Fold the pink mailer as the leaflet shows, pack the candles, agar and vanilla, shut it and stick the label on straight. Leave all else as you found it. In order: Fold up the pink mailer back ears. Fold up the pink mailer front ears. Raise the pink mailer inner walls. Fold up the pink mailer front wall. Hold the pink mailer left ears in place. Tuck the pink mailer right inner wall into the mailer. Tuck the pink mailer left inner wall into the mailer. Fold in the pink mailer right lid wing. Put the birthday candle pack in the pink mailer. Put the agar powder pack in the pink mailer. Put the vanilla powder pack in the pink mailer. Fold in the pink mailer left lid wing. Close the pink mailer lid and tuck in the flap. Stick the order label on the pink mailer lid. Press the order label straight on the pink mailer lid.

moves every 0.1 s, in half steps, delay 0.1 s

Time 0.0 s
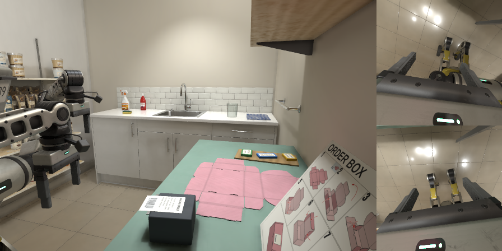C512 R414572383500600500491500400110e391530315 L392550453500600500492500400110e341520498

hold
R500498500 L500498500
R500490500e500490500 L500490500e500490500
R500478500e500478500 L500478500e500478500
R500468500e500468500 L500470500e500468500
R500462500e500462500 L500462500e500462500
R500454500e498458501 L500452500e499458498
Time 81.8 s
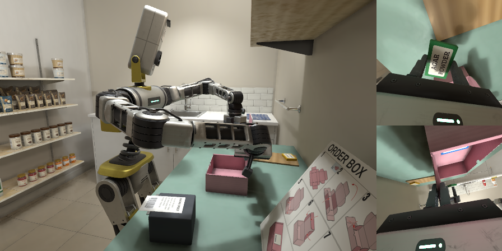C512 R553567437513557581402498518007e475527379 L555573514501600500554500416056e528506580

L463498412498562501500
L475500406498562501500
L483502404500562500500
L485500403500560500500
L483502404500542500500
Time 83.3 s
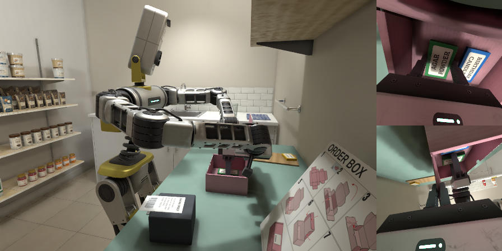C512 R553567437513557581402498518007e475527379 L541597469500600500477500403056e538518537

L498502501500500500515
hold
hold
hold
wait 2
L497444499
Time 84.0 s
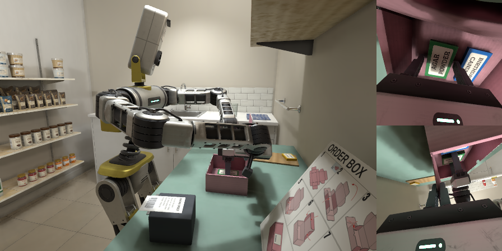C512 R553567437513557581402498518007e475527379 L541598469500600500477500403071e538518537

L494392505
L490378525e494428538
L491398551
L509438584499500494500
L527480613498498487529
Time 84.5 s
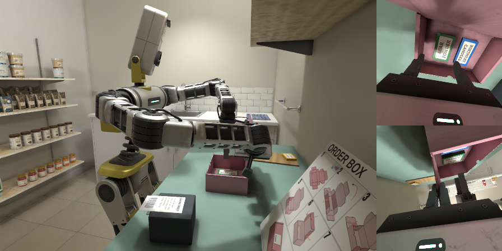C512 R553567437513557581402498518007e475527379 L540575474500600499477499403071e537505545

L538500628498496481500
L545504627497494479500
L561502615497494479500e455506610
L583502600497496479500e456506585
L606500578498496477500
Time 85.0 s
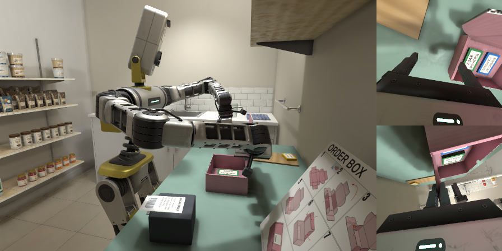C512 R553567437513557581402498518007e475527379 L551573506517598496481499402100e529505577

L620498556498494477500
L631498533498494477500
L636498515498494477500
L638498501498496477500
L639496494496496478500
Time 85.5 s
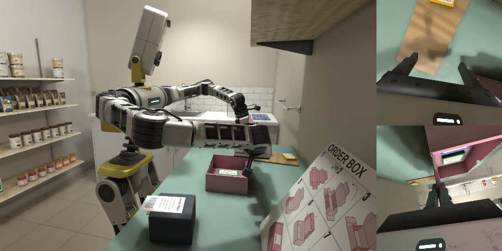C512 R553567437513557581402498518007e475527379 L583573519537593495485500401100e526508583

L638496492495496476500e533510440
L629498492498494477500
L581506493499496485500
L528516493
L503512496
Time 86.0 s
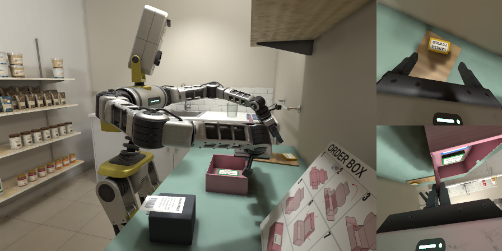C512 R553567437513557581402498518007e475527379 L616573518553585495489501401100e534512569

hold
hold
L519534498
L541568498
L549584497
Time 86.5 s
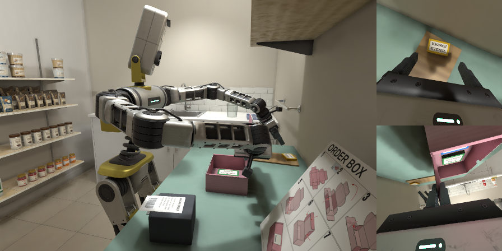C512 R553567437513557581402498518007e475527379 L618577518554584494489500401100e535514567

L548576495
L537560494
L524540495499500498500
L514520498
L506508499
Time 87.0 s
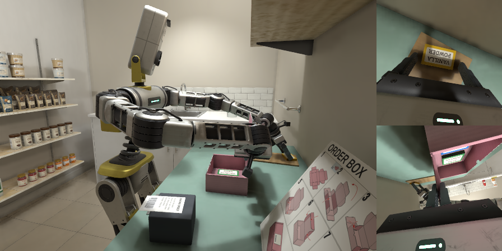C512 R553567437513557581402498518007e475527379 L628595517554584494489500401100e538527552

L502502499
hold
hold
L500502500500500500460
L500502500500500500460
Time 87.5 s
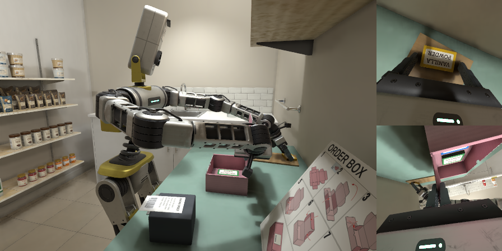C512 R553567437513557581402498518007e475527379 L629596517554584494489500401100e538528551

L500500500500500500460
L500500500500500500490
L500500500500500500490
L500500500500500500490
L498496501
L492472502
L486452502
L487462502
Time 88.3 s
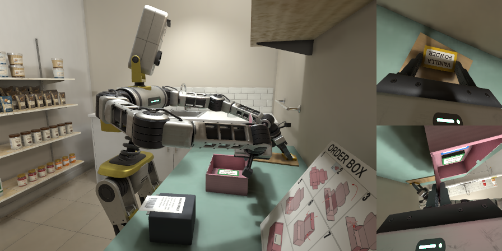C512 R553567437513557581402498518007e475527379 L628594517554584494489500401079e538527553

L494486501
hold
hold
L471456500
L441416501
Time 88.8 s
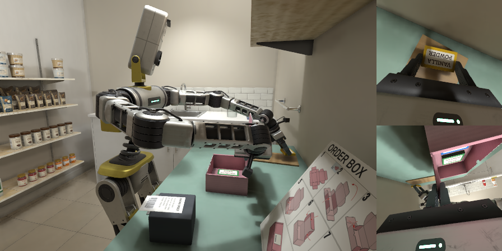C512 R553567437513557581402498518007e475527379 L627589517554584494489500401079e538523556

L410414505500502500500
L389444504499504503500
L376472505499504503500e459470581
L370492506501506502500e457480573
L367500503501506502500e459492564
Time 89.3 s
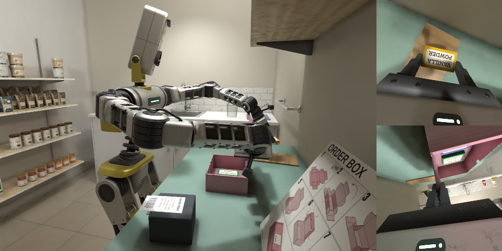C512 R553567437513557581402498518007e475527379 L603572518554584493487500401079e530510578

L365502500501506502500e463500553
L367502486e476502533
L372502468499504503500e492498511
L381502446501506502500e516492477
L393502424500506500500e538486444
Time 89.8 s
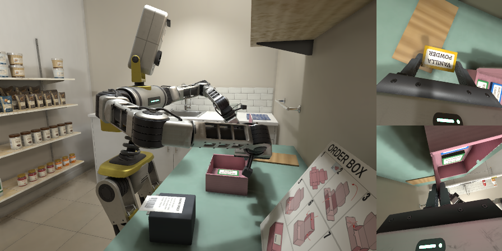C512 R553567437513557581402498518007e475527379 L567572516554584490482500402079e522509589

L420500401500506500500
L444502383501506502500
L462502372
L468502371
L470510375498502501500
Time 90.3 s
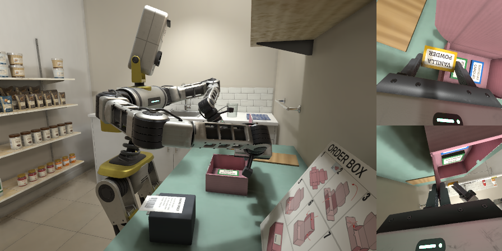C512 R553567437513557581402498518007e475527379 L548572489553584488478501402079e535506562

L469526384
L480566421
L491602462e501556446
L498590492
L500552500
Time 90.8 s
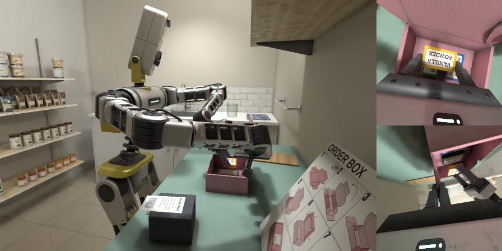C512 R553567437513557581402498518007e475528379 L541585464553584488477500403079e538514534

L501522502
L499512503
L501506502
L500502500500500500514
L500500500
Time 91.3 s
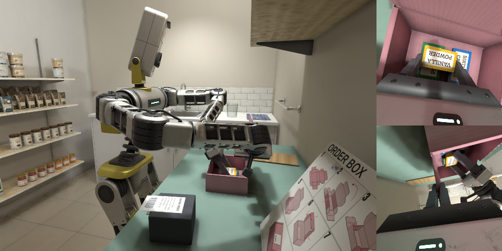C512 R553567437513557581402498518007e475528379 L541593464552584487477500403079e538519532

hold
hold
L500468500
L498436501
L493424503
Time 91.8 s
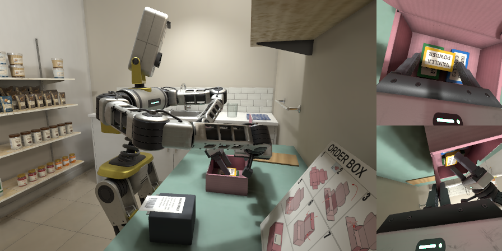C512 R553567437513557581402498518007e475528379 L541588464553584487477500403093e538517533

L488428508500498500500
L487436519494488510500
L488446535488476521500
L499466554482466533500
L509486566477458540500
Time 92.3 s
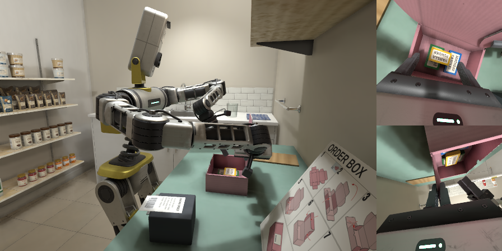C512 R553567437513557581402498518007e475528379 L538571470545588488489492401093e538508541

L514496571476454542500
L513496569476454542460
L513494569476454542460
L513494569476454542460
L515492568476454542460
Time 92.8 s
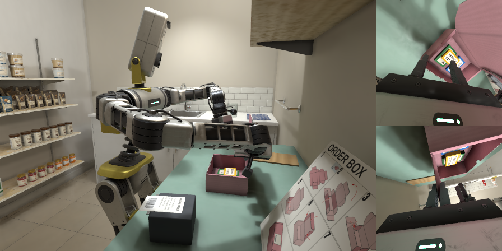C512 R553567437513557581402498518007e475528379 L542569489514597479538475411040e534513570

L517492565475456541470
L527490558475456541500
L540488547476454542500
L555488527476454542500
L566490509476456542500e501510502
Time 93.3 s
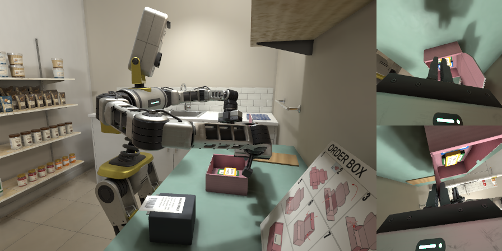C512 R553567437513557581402498518007e475528379 L550566504490590457580481443008e522519590

L573490494476456542500e510508489
L573490485477456540500
L571492482484470527500
L566496475491484513500
L544504457
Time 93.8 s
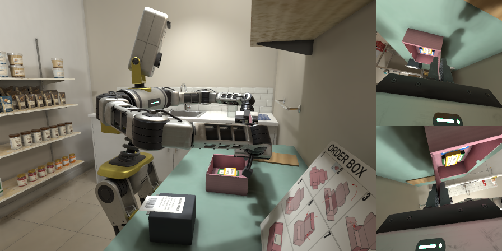C512 R553567437513557581402498518007e475528379 L569564501481575436597503475008e525523586

L517510443
L483508459497500499500
L459504488494498501505
L451500503492498502500
L451502499490500502511
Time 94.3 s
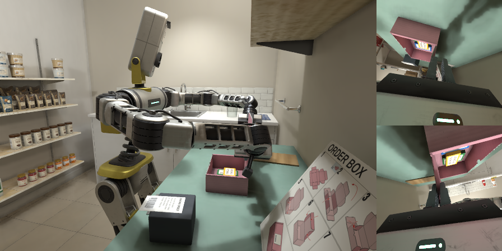C512 R553567437513557581401498517007e475528379 L568565493482572433597504478013e529524581

L462502489488500503500
L474502482486500504521
L485504469486500502500
L495504461486502502508
L500506453486502504500
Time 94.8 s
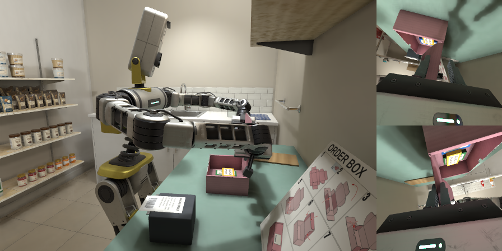C512 R553567437512557581401498516007e476528379 L560566488481563425597503478052e525527586

R503500501501504502500 L504506452488500503500e516510473
L506504451
L506502453497500499488
L509502458497502499500
L515504466499506498482
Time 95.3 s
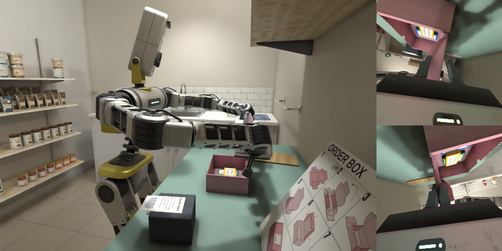C512 R553567437513557581402497518007e475528379 L561567476478557421597504476040e530530578

L514504478500508500500
L509502487500508500487
L498500496
L492500502500500500495
L493500503500500500495
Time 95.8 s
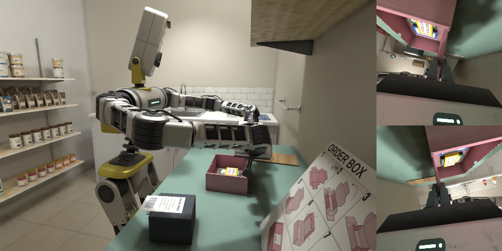C512 R553567437513557581402497518006e475528379 L563567472474557422595503470008e533531571

hold
hold
hold
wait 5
L506498499500502500523
L512498501499502498540
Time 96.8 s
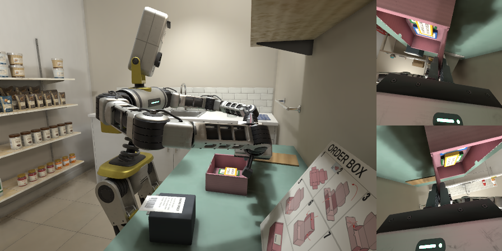C512 R553567437513557581402497518006e476528379 L562567472474557422595503470007e532531572

L505496515499496498539
L492496535500492500516
L493492554500492500500
L501486564
L517458559502500499500
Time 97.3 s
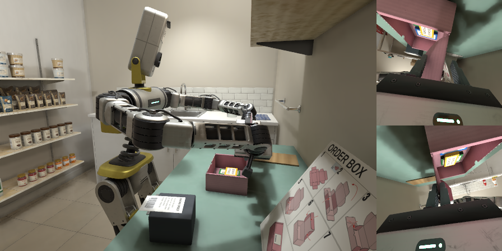C512 R553567437513557581402497518006e475528379 L563566479477557421596502474059e529531578

L530428545509500496500
L541410525527498487500
L543412506544496477460e526412457
L539416484555494472460e529398431
L530422466557494471460
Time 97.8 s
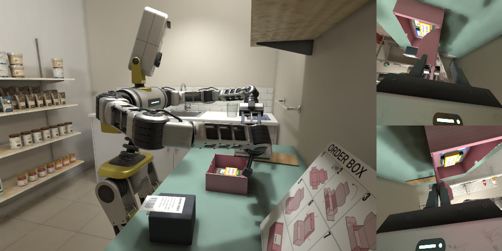C512 R553567437513557581402497518006e475528379 L571548489484572433597498475057e530518578

L513442443557494471483
L497462424556494469500
L483478413556494469500
L475486410552494473500
L467494407533496482500
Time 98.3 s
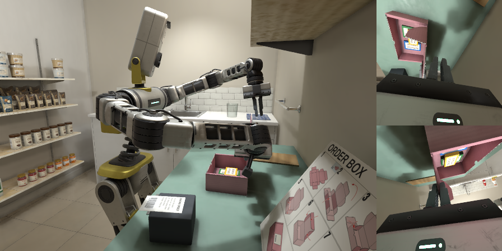C512 R553567437513557581402497518006e475528379 L573534473511597478596484476008e534495548

L461500412515500490500
L455506453506500499500
L452506492503500507505
L454506511501500511500
L457510512502502514515
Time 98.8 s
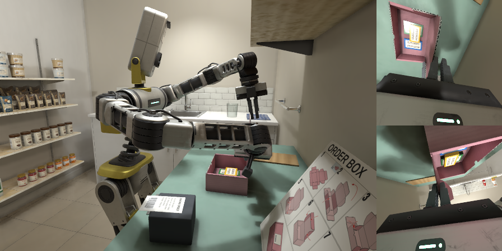C512 R553567437513557581402497518007e475528379 L562534457518598496595482475011e530490527

L466516507503502516500
L478524506503500516523
L492536502504500518500
L503546501506502517503
L509554500505502511500
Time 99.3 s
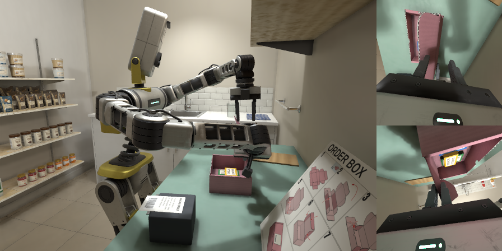C512 R553568437513557581401498517010e475528379 L555538459504600498597495474048e532493528

L509554500502500504496
L506548499e505514502
L506538499499500498493
L503526501
R503498501500502500523 L500518500
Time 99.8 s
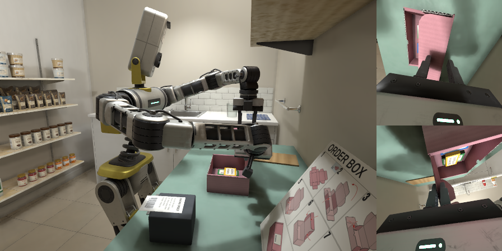C512 R553568437513557581402498518007e475528379 L556548458499600500597501474040e533497527

R507498501500504500500 L498512501
R512498501501508502536
R498498490501512502500 L503508501500500500500
R477496475498512501507
R468492455498508501500
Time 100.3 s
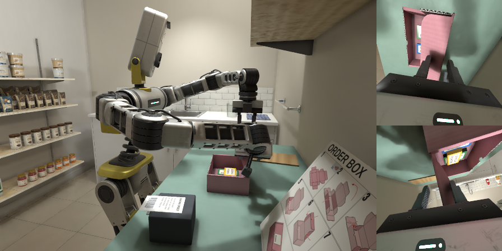C512 R554567437517557581403497523050e474528378 L556549459499600500597500474040e533498527

R466496447498502501526
R454524460484500503500
R439554483466500507500
R433562512457498507500
R437560530460498508500
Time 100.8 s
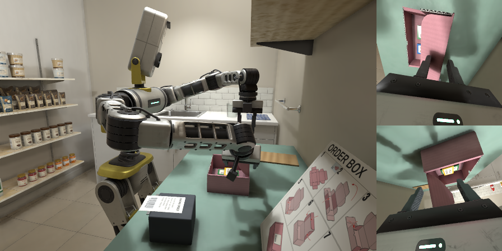C512 R542571427518567572404498527084e462525370 L556549459499600500597501474040e533498527

R462550527474500506500e502480499
R488538512
R500522504
hold
hold
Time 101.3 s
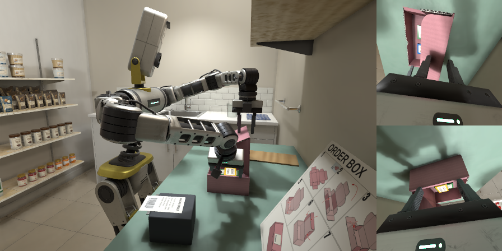C512 R533581432515580557404500527083e461521370 L555549459500600500597500474040e533498527

hold
hold
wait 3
R501504502499500498500
R503494501500498500500
R507492497499494498500 L495510503500494500500
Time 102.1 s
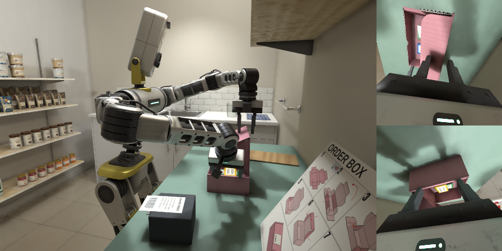C512 R533581432514580558404498526083e461521370 L556549459499600500597501474040e533498527

R513496490498488496500 L483514506500488500500
R509510491 L472518507499490498500
R504522498 L463524506
R502518499 L453536509
L449546509500500500503
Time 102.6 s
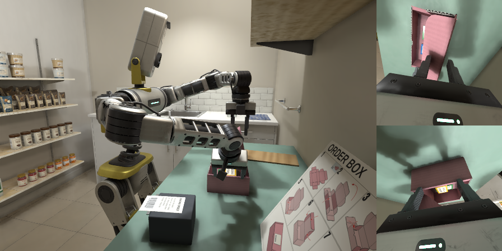C512 R534582431512580558402500521083e463522371 L548552460500600500598500480040e534497530

L453554509500500496500
R500512500 L460556508497500488500
L464560508496500482500
L472562507496500478504
L480558505495500476500
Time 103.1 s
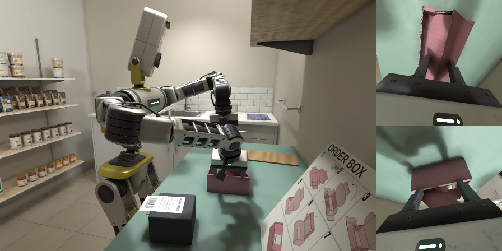C512 R534582431512580558402500521083e463523371 L536564463511599498597489480049e535498535

L487550502493500477500
L492546502495500480500
R500510500498498501500 L494542501498500486506
L490534502501500502500
L481524502502500519503e504514500
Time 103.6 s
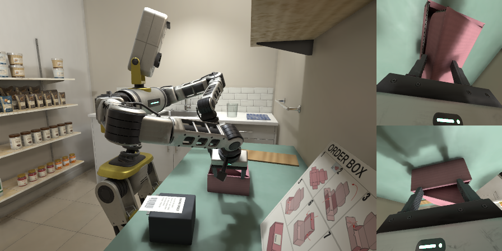C512 R535582431512580558402501520084e463523371 L532576464529596494594471481059e535499533

L476520505504500527500
L473518504506500526500
L479518503506500522500
L489518501503500516500
L496516500
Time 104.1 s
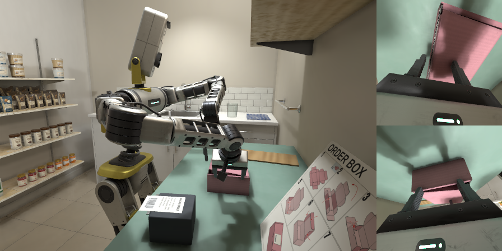C512 R535582431512580558402500520084e463523371 L526580465510600498597490480062e536503533

L498514501500500504500
hold
R499504498 L500498500
R497480493 L500464500
R496454486 L502432499
